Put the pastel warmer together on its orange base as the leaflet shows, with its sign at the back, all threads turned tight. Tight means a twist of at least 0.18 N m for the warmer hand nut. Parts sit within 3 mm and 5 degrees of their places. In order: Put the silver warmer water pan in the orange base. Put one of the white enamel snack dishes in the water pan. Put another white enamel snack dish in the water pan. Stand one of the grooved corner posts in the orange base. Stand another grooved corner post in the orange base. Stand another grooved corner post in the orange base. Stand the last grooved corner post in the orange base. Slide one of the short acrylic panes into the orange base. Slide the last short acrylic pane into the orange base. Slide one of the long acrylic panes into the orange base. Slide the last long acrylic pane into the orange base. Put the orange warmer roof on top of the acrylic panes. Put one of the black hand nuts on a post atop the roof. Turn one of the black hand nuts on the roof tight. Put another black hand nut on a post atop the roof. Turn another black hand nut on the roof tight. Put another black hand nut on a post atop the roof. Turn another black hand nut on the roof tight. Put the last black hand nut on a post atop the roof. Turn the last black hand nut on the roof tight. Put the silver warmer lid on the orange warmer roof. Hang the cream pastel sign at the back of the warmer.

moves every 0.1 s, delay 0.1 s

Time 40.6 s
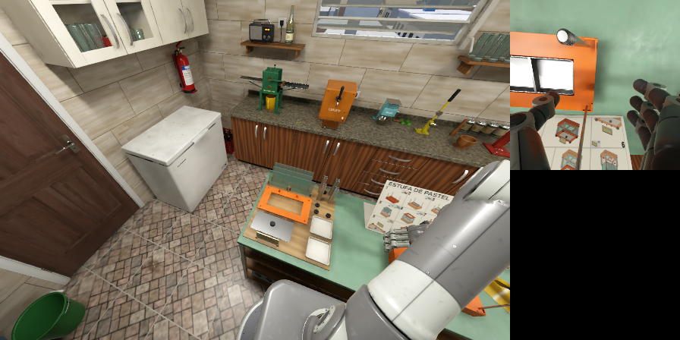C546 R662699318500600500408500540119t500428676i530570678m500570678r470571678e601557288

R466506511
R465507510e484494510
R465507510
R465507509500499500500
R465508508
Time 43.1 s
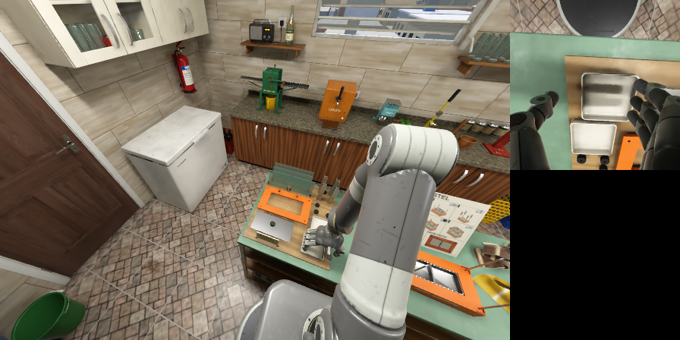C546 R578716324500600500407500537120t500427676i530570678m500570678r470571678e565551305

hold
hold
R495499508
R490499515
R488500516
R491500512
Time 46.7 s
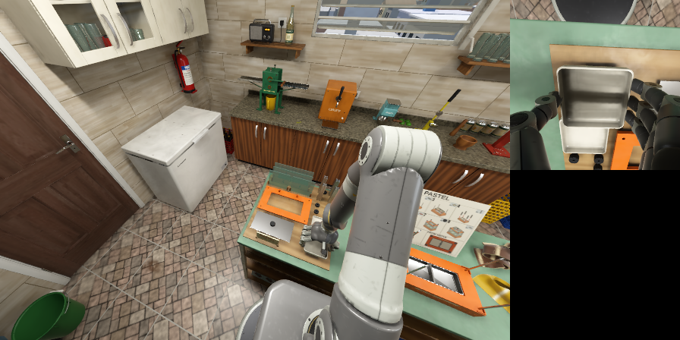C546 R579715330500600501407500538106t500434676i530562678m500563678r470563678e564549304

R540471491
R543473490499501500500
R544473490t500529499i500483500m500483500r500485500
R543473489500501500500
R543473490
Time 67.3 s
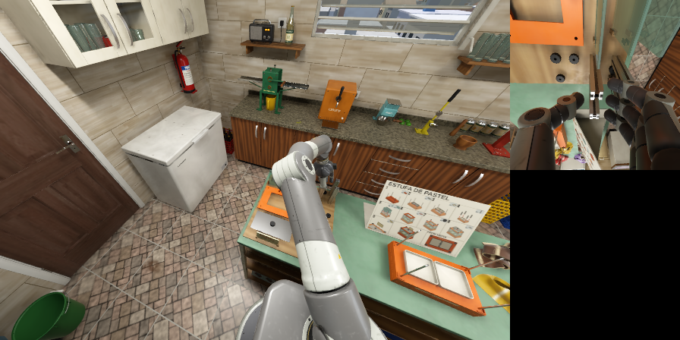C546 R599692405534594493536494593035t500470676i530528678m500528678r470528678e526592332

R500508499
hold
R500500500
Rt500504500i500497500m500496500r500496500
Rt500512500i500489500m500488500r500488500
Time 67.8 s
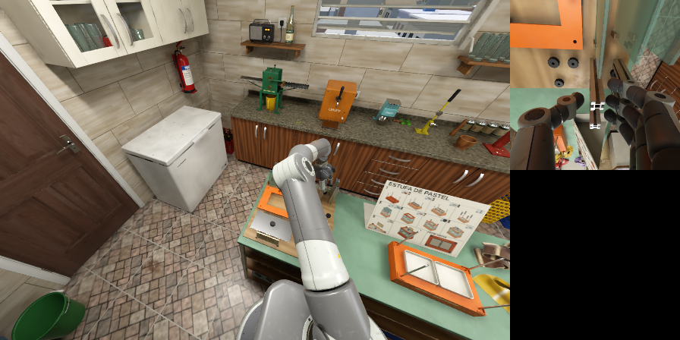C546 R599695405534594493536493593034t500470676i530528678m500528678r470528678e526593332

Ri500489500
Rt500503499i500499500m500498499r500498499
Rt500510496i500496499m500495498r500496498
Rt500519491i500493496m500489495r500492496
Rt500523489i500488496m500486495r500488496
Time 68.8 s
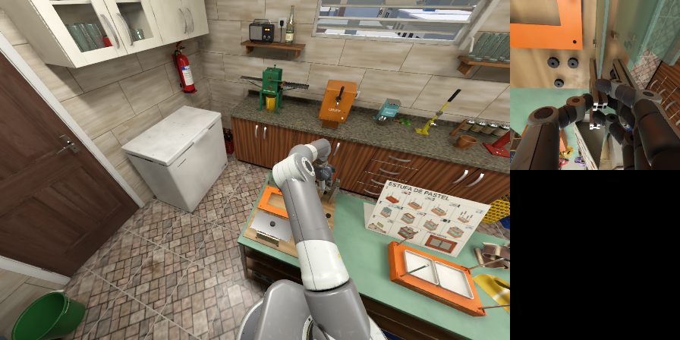C546 R599695405534594494536493593016t500486673i530507673m500525679r470506673e526593332

R500487500t500511496i500501501m500479494r500502501
R500474500t500510497i500502501m500482495r500502501
R502460497t500508497i500503501m500484495r500503501
R503452494t500505498i500504502m500485496r500504502
R505449490t500503499i500504502m500486496r500504502
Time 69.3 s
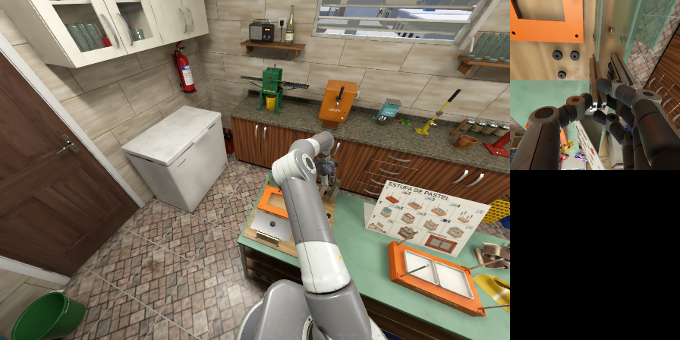C546 R599680404534594494536493593017t500485674i530510675m500525679r470509675e525584329

R507450487t500502499i500504501m500487496r500504501
R508453485t500502499r500503501e498474485
R508456485m500489496e498477486
R508467484m500487495
R510477482t500507497m500487495r500499499
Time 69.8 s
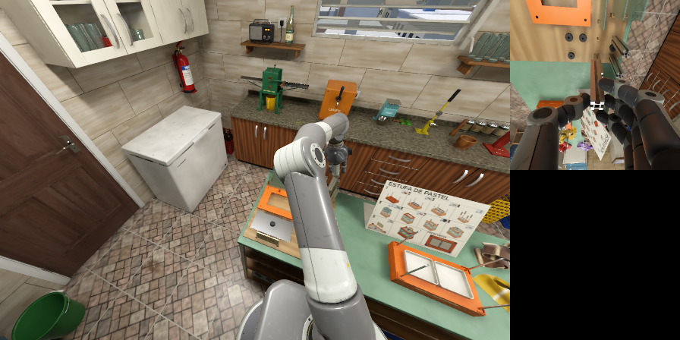C546 R603656396534594494536493593018t500481675i530514676m500522679r470513677e525570321

R516486473t500509497i500499500m500486495
R521490463500500499500t500510496r500498499
R523492456t500510496i500498499m500486495
R524491454t500510496m500485495
R524492454r500499500e503479481
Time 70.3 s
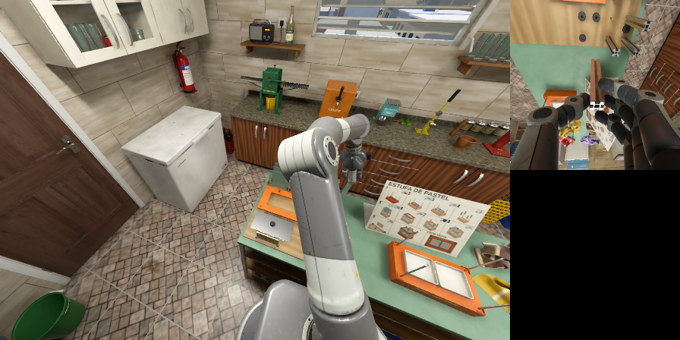C546 R615650376534594495536492593017t500482675i530513675m500522679r470511675e526557311

R524492455i500499500e504481481
R524492455e507481480
R525492454500501500500e509480480
R525492454e509481480
R525491454e510482479
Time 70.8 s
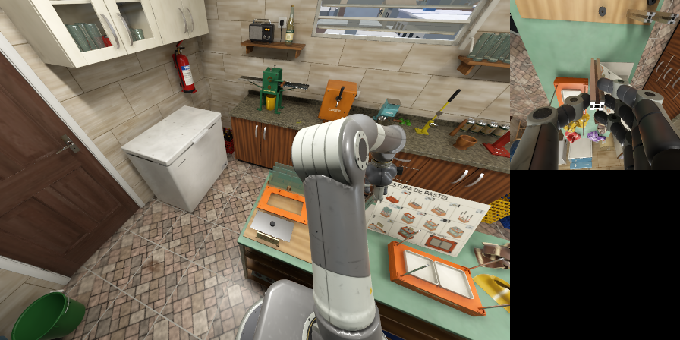C546 R628646351534594495536492593017t500482675i530512675m500522679r470510675e530545300

R524492454500500499500e511483479
R524492455t500509497e512484479
R525492455e514486480
R525492455e515487480
R524492455e514488479
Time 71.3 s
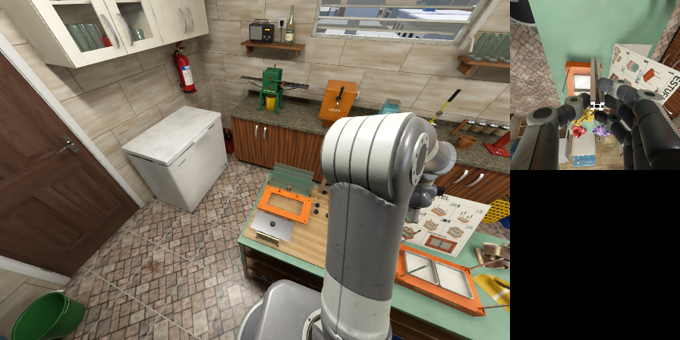C546 R642642326535594496536491593017t500482675i530512675m500522679r470510675e538537288

R524491454t500508498i500501501e515489479
R525491454r500501501e515490479
R525492455500501500500t500507498e515491481
R523494459m500487496e514493483
R519497465500500500500t500506498i500501500m500488496r500501500e513495487
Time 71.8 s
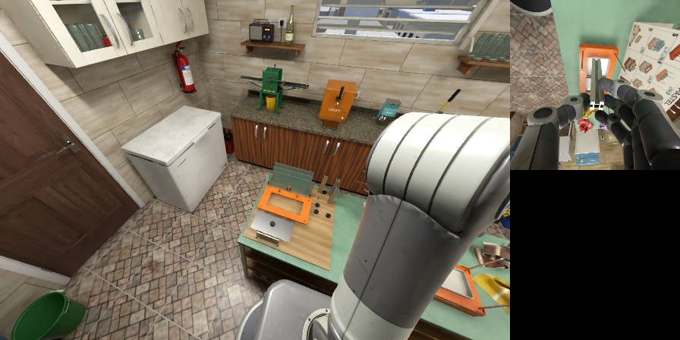C546 R655637302535594496536491593017t500481676i530513676m500522679r470511676e546531277

R513501475t500505498m500489496r500501500e509497493
R508504485t500504498i500502500r500502500e506499498
R504503494t500503499m500490497e503500500
Rt500504499m500488496
Rt500507498i500499500m500487496r500499500
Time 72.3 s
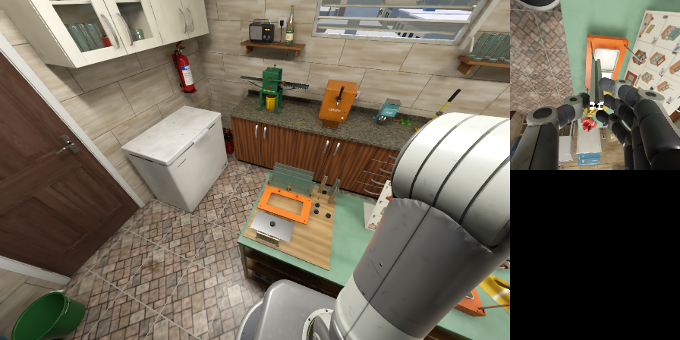C546 R660639294535594496536491593018t500480676i530515676m500521679r470513676e550530274

Rt500508497
Rt500509497r500498500
R500499503496502502500i500499500
R500498505493504504500t500508497
R500499506494503503500t500507498m500489496
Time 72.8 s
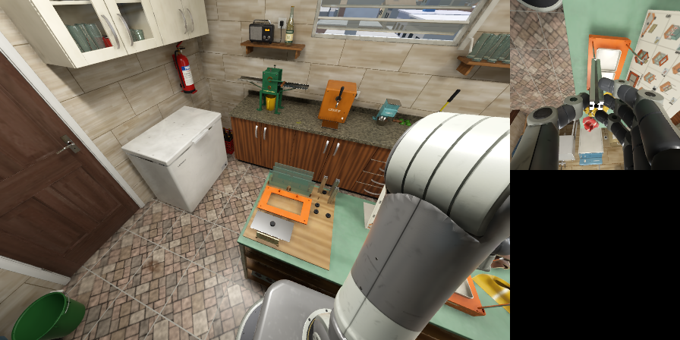C546 R660638295532594490539497592017t500481676i530513676m500521679r470511676e550533280

Rt500506498i500501500r500501500
R500499498t500505498
Rm500490497
Rr500501501
R500502500m500489496
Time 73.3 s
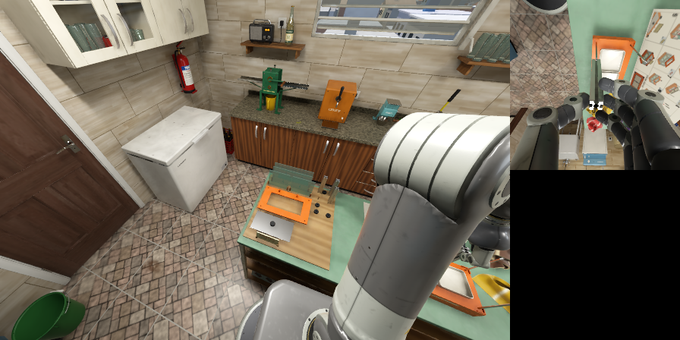C546 R660638295531594488540499592018t500480676i530514676m500521679r470512677e550534282

R500504498t500506498m500488496
R501505498
R501505500
R500505501
R499505500
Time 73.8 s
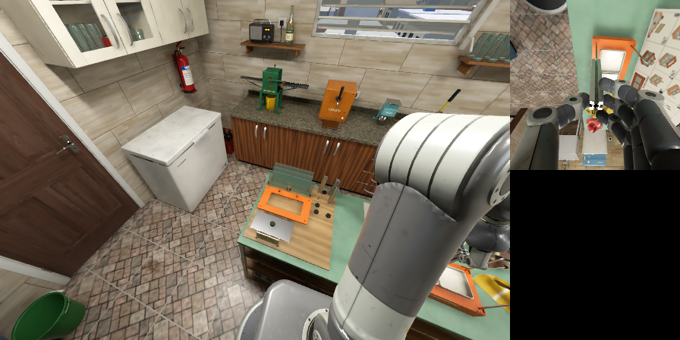C546 R660641295531594487540499592017t500480676i530514676m500521679r470513677e551534283

R500504499
R500502500
hold
R499500500
hold
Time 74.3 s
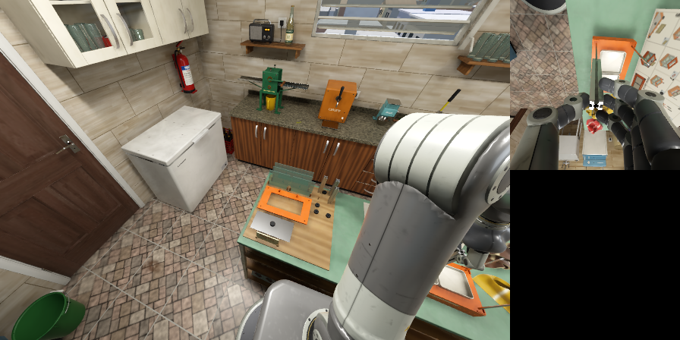C546 R660642295531594488540499592017t500480676i530514676m500521679r470513677e552535284

R500501500
R500510500t500505498m500489496
R500521500
R500531500e509510517
R500536500
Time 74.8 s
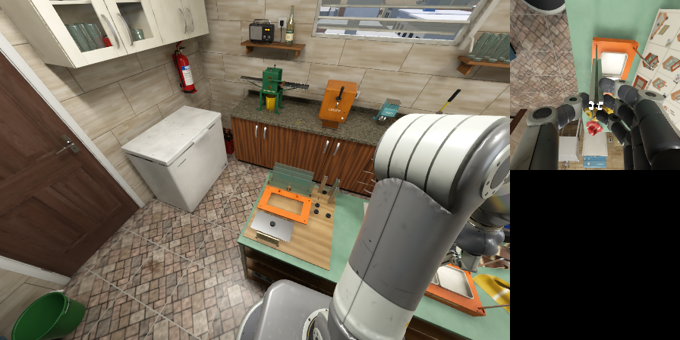C546 R660651295531594487540499592018t500480676i530514676m500521679r470513677e554537289

R500538500
R500538500t500507498m500489496r500499499
R499538499500499500500
R499538499
R500534500m500488496
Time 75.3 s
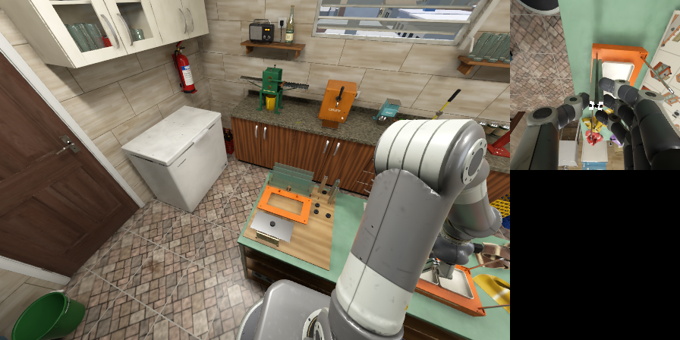C546 R660673295530594487539500592017t500481676i530514676m500521679r470512676e563544297

R499529499
R499522499
R499515499t500506498m500489496r500501500
R499507499
hold
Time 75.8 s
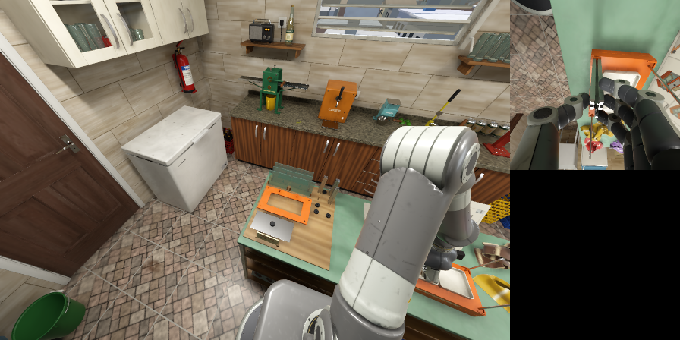C546 R660683295531594487539500592017t500481676i530514676m500522679r470512676e569548301

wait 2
Rt500503499m500494498
Rt500499500m500499500
Rt500498500i500502500m500501500r500502500
Rt500497500i500503500m500502500r500503500
Rt500496500i500505500m500503500r500505500
Rt500492500i500509501m500507499r500510501
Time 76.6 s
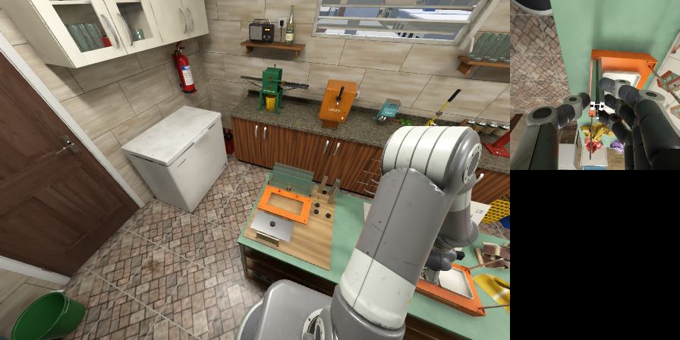C546 R660683295531594487539500592022t500479676i530516676m500525679r470515676e569548300

Rt500491500i500510501m500508499r500512501
Ri500509501m500504499r500510501
Rm500500499r500506501
Rm500498500
Rm500498500
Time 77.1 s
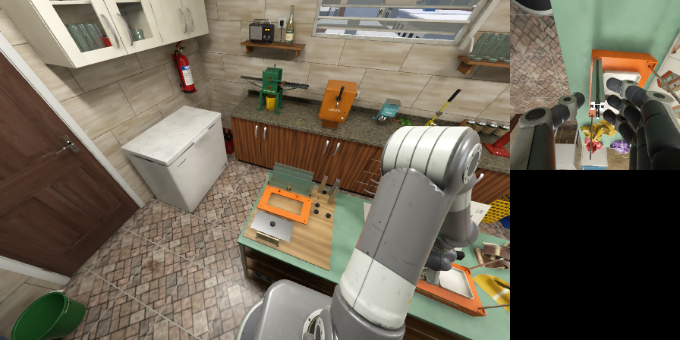C546 R660683295531594487539500592037t500470676i530528678m500530678r470527678e569548300

Rr500501500
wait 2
R500488500
R500475500e485492495
R500468501
R499469502
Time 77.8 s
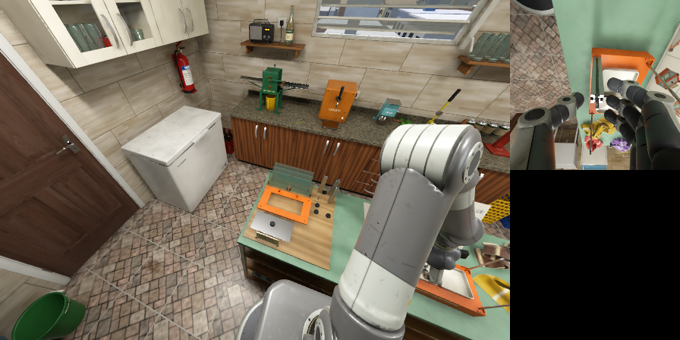C546 R660676295531594488539499592036t500470676i530528678m500529678r470528678e564545298

R497477508
R494488516
R488497528
R484502538
R481504544
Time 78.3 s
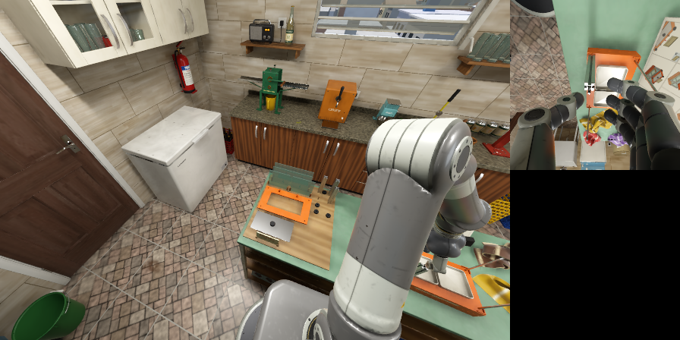C546 R656668304531594488539499592036t500470676i530528678m500529678r470528678e555545300

R480506547
R480507547500499500500e480516521
R480507547e480517520
R480507547e483516517
R480507546
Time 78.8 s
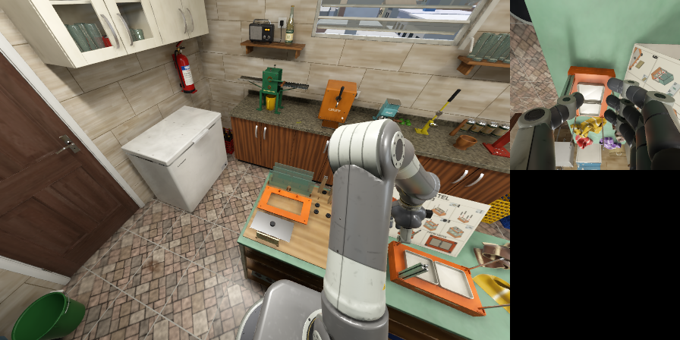C546 R645671330531594487539500592036t500470676i530528678m500529678r470528678e545553310

R480506546
R480506546500499500500
R480507547
R480507547
R480507547
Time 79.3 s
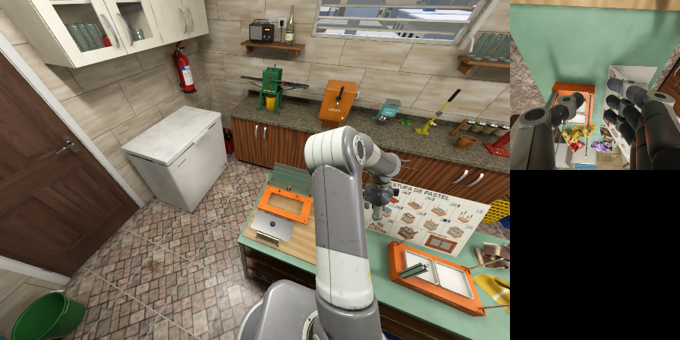C546 R634675355531594487538500592036t500470676i530528678m500529678r470528678e538563319

R480506546
R480506546500499499500e492524515
R480507546e493525515
R480507546501499500500e497525514
R481507545
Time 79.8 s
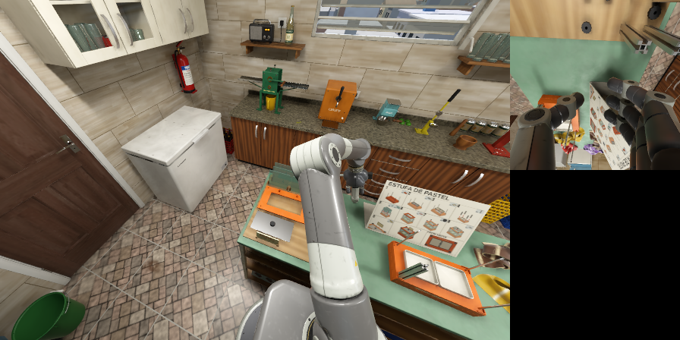C546 R622679381532594487538500593036t500470676i530528678m500529678r470528678e535577327

R483508540
R487510533
R492513521
R496515510
R499510504
